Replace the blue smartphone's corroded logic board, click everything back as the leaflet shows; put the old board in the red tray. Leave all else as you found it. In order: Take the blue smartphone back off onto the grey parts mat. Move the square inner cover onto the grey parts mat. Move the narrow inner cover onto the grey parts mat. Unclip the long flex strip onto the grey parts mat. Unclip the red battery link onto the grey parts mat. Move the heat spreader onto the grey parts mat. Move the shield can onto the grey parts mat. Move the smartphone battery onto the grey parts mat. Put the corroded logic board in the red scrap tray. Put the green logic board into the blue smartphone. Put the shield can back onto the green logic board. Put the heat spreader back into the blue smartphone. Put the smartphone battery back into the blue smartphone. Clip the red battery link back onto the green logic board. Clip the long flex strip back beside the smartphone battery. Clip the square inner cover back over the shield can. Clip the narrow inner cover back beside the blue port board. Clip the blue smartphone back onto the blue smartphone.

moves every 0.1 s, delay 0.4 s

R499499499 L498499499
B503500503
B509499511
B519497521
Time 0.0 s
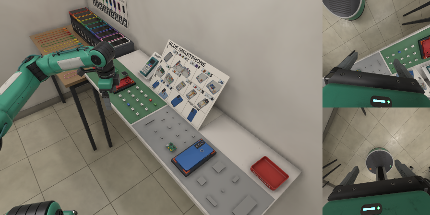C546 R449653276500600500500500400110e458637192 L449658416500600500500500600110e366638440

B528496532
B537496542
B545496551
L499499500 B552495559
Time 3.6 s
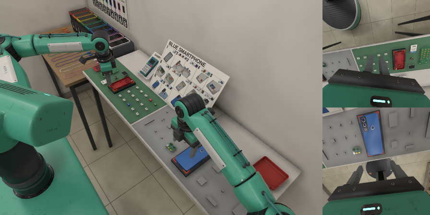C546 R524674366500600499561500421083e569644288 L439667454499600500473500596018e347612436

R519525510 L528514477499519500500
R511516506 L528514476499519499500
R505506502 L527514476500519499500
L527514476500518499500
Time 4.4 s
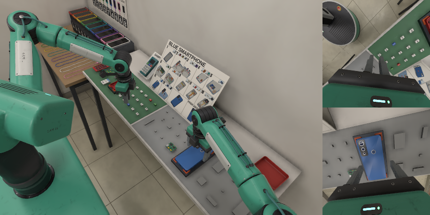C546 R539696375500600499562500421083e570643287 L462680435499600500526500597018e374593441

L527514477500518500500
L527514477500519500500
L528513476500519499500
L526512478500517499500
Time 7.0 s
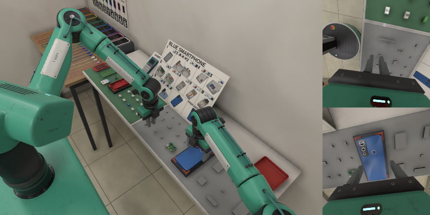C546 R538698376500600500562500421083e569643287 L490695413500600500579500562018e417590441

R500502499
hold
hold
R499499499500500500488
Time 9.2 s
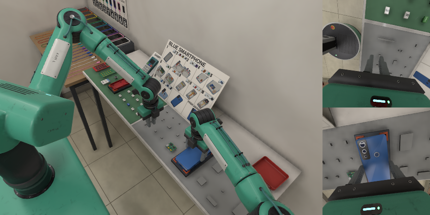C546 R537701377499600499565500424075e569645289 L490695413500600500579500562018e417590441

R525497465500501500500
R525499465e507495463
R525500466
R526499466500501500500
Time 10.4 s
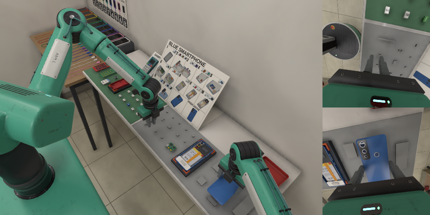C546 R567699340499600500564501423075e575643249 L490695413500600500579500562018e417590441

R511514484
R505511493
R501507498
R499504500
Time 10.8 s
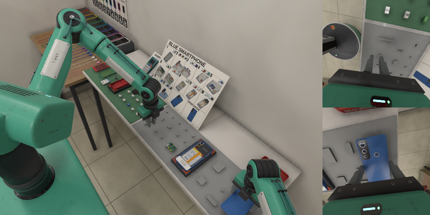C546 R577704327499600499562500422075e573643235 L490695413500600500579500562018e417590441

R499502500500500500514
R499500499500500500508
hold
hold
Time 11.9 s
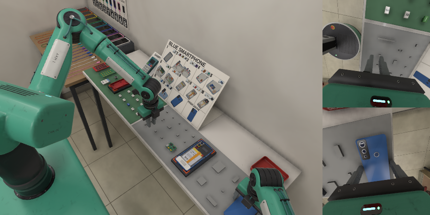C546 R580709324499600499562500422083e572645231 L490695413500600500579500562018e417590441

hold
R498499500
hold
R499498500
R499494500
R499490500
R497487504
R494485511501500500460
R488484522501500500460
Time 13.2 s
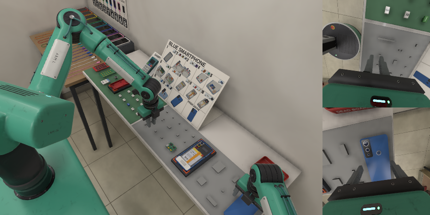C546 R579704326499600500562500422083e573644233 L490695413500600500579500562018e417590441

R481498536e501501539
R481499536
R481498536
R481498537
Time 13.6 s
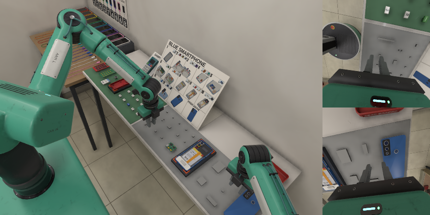C546 R571700340499600499562500422033e575642247 L490695413500600500578500562018e417591442

R481500536
R481500536
R481500536e491501540
R481500536e490499538
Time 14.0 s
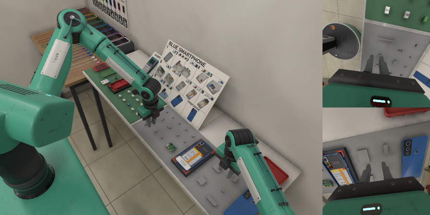C546 R563699356499600499562500422033e575643263 L490695413500600500579500562018e417591442

R481501534e489499536
R486501526
R491500516
R496500506
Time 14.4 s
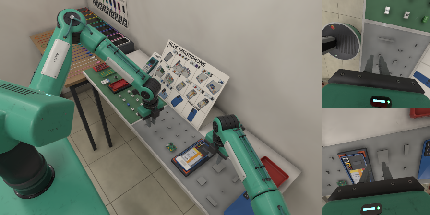C546 R556700371499600499562500422033e572644279 L490695413500600500579500562018e417591442

hold
R500499499
hold
hold
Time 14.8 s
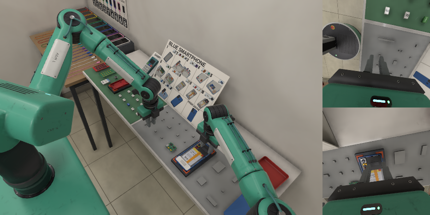C546 R550700383499600499562500422033e568643291 L490696413500600500579500562018e417591442

R499499499
hold
hold
hold
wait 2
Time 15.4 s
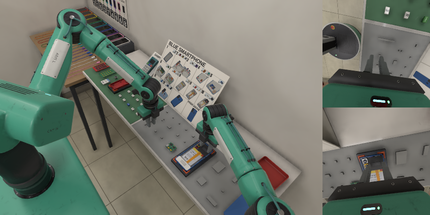C546 R549700383499600500562500422033e568644291 L490695413500600500578500562018e417591442

hold
R500499498
hold
hold
hold
R500499499
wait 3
R500504499
R500508499
R500509499
R500505499
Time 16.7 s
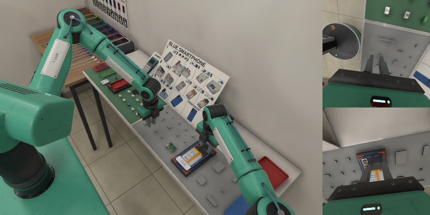C546 R550700383499600500562500422033e568644291 L490695413500600500578500562018e417591442

R500503499
hold
hold
R499500499500499500492
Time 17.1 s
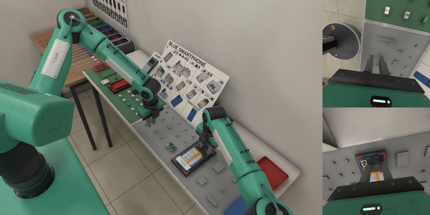C546 R550703383499600500562500422033e568645291 L490695413500600500579500562018e417591442

hold
hold
hold
R500500499500498500496
R500500499500495500500
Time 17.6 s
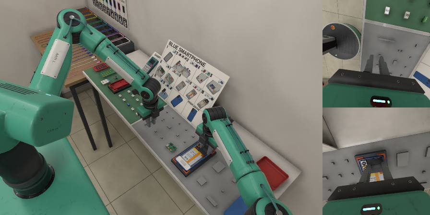C546 R550704383499600500563500422028e568646291 L490695413500600500579500562018e417591442

R500499499500494500500
R500497498
R499496498
R499496499
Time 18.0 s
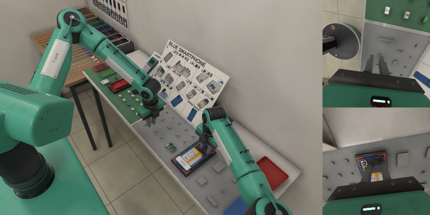C546 R550704383499600499564500423027e568646292 L490695413500600500578500562018e417591442

hold
hold
hold
R500495498
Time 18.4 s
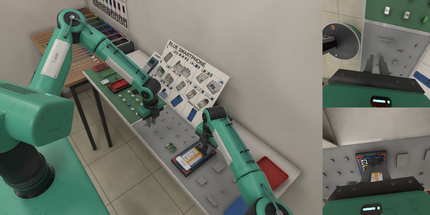C546 R550703383499600499567500426027e568645291 L490696413500600500579500562018e417591442

R500491498
R500491495
R500495490
R501496482501501500500
R502496474
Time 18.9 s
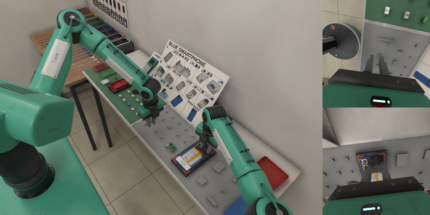C546 R550702383499600499567500426027e568645291 L490695413500600500579500562018e417591442

R502497471500501501500
R502498470e507499476
R502499470499502500500e507496474
R502499471e506498474
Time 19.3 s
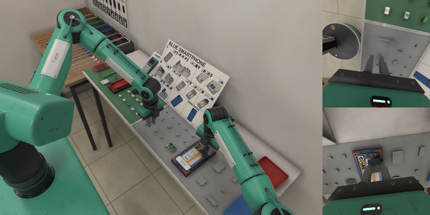C546 R550700378500600500567500425027e569644288 L490696413500600500579500562018e417591442

R502499471500501500500
R502500471500501500500
R502501470500502500500
R502502471
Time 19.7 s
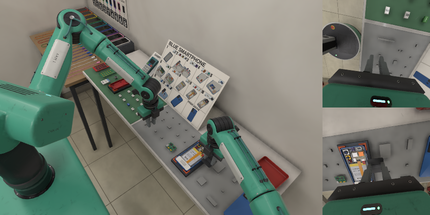C546 R551699366499600500565500424027e573643276 L490696413500600500578500562018e417591442

R502508471
R502515472500501500500
R502519478
R501517486499501500500
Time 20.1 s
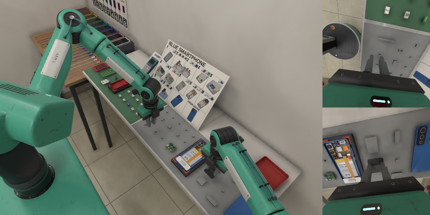C546 R553700354499600500564500423027e575644265 L490695413500600500578500562018e417591442

R500513493
R500508498
R499504500
R499502500501500500515
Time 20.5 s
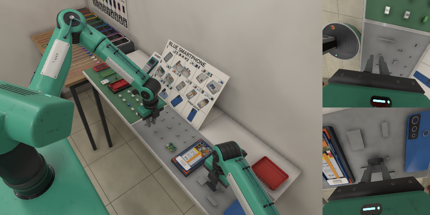C546 R554706344499600500563501422027e575646254 L490695413500600500578500562018e417591442

R499501499501500500504
hold
hold
hold
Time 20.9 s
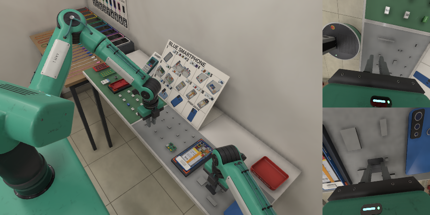C546 R554709344499600499563500422029e575648253 L490695413500600500578500562018e417591442

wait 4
R499499500
hold
hold
hold
R499495499
R499490500e501493502
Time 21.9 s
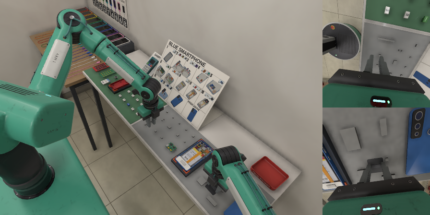C546 R554710343499600500563500422031e575649252 L490695413500600500579500562018e417591442

R496485502
R493483505500500500503
R487482509
R481482514
R478487517
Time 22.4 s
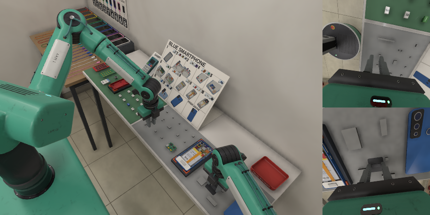C546 R554708344499600500563501422031e575647252 L490695413500600500579500562018e417591442

R478493517
R479498516
R479499516
R479499516e497498524
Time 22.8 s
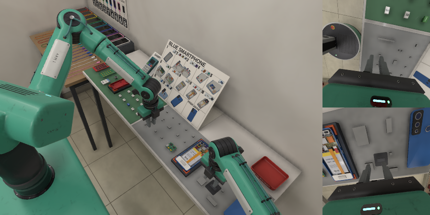C546 R549701347499600500563501422034e575645258 L490695413500600500578500562018e417591442

R479499516e496499525
R479499516e495501525
R478500516
R478501516
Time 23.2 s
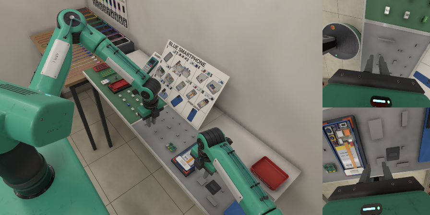C546 R540700354499600500563500422034e574645267 L490695413500600500579500562018e417591442

R479502515
R485502511
R491501507
R496500503
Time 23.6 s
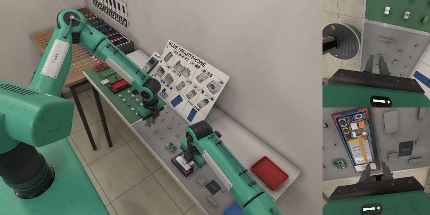C546 R531700361499600500563500422034e572645277 L490695413500600500579500562018e417591442

R498499500
hold
hold
hold
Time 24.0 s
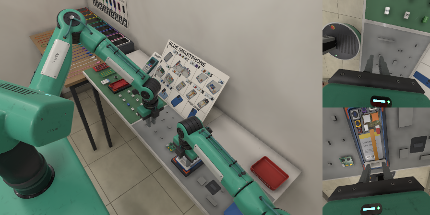C546 R525701367499600500563500422034e570646285 L490696413500600500579500562018e417591442

hold
hold
R500499498
hold
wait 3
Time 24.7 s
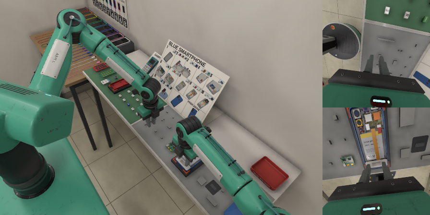C546 R524701367499600500563500422034e570646285 L490695413500600500578500562018e417591442

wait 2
R500504499
R499507499
R499508499
R499505499
R500503499
R500501499
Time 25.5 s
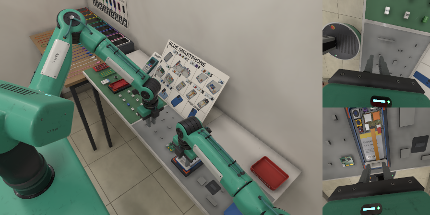C546 R525702367499600500563500422034e570646285 L490695413500600500578500562018e417591442

hold
R500500499500500500490
hold
hold
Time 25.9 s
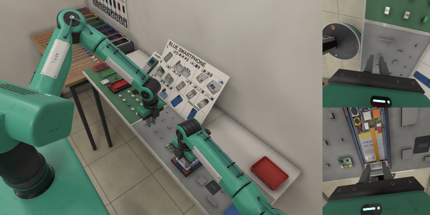C546 R524704367499600500563500422034e570648285 L490695413500600500578500562018e417591442

hold
R499500499500499500500
R499500499500496500496
R499499499500495500500
R500497499
R500496499
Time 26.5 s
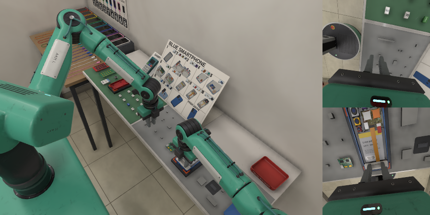C546 R524704367499600500563500422027e570648285 L490695413500600500578500562018e417591442

hold
R499498499
hold
hold
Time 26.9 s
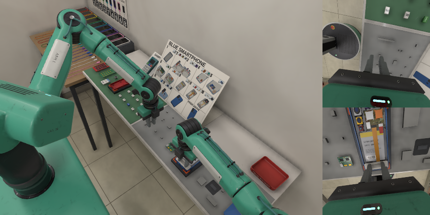C546 R525703367499600499566500425027e570648285 L490696413500600500579500562018e417591442

R500495499
R500491498
R502491494
R506495489
R513497480e507495478
R518497472500501500500
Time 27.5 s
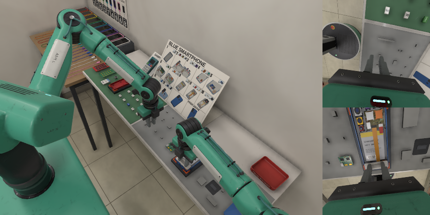C546 R524702367499600499566500425027e570647285 L490695413500600500579500562018e417591442

R521497467500502500500
R521498467
R521499468500501500500
R521499468
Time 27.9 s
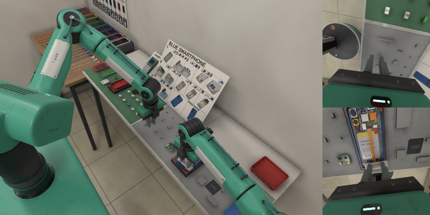C546 R527700363499600499566500425027e571645280 L490696413500600500579500562018e417591442

R520500468499501500500
R520501468499502500500
R520506467500502500500e499498461
R520511469
